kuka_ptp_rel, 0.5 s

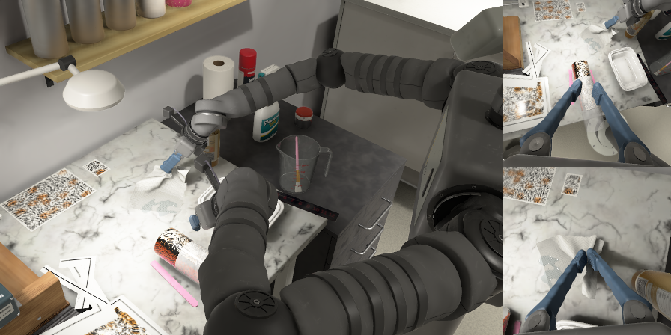R joints 74 26 -95 67 -140 60 35, 753 -169 108, 52 4 -85, 7 -100 0, 1. L joints 112 54 -121 132 -135 51 -139, 501 129 287, 49 -38 -79, -61 -79 0, 22. Camera 201 778 1047, 23 -72 -65, -93 -35 6

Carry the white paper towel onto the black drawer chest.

R: PTP_REL {A1 3.57, A2 1.34, A3 -1.36, A4 7.75, A5 -5.53, A6 1.67, A7 6.80}
R: GRIP(0.0)
